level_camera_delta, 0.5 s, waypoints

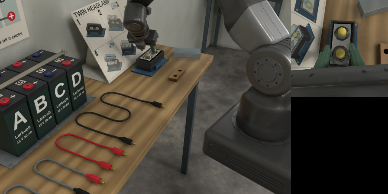R 9 490 1095, 21 77 60, 95 -1 -32, 40. Base. Camera 585, 0 56 83, 100 0 0

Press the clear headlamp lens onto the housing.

R530481520506459501500 B500500500
